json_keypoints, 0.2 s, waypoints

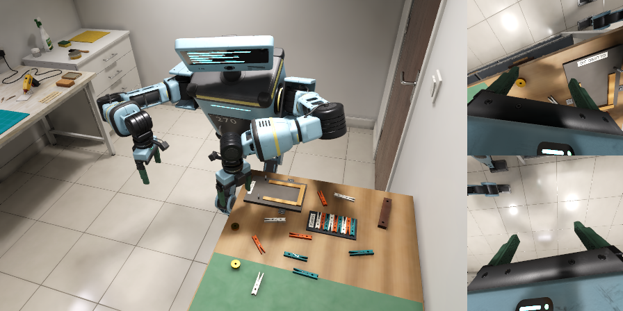R 499 -192 103, -1 0 -100, 98 19 -1, 110. L 500 139 77, -1 0 -100, -86 51 1, 100. Base. Camera 1269 492 913, -72 -32 -62, -37 93 -6
{"right": {"points": [499.9, -192.4, 222.8, 435.2, -204.5, 103.3, 562.8, -179.8, 102.4]}, "left": {"points": [501.0, 139.0, 197.2, 448.5, 169.7, 77.6, 551.8, 108.8, 76.8]}, "base": [0.0, 0.0, 0.000]}

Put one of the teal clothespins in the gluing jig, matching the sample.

{"right": {"points": [499.5, -192.0, 223.0, 434.8, -204.3, 103.4, 562.4, -179.5, 102.5]}, "left": {"points": [515.6, 260.5, 192.7, 456.3, 248.4, 72.9, 573.9, 272.5, 72.4]}, "base": [0.2, -0.4, 0.000]}
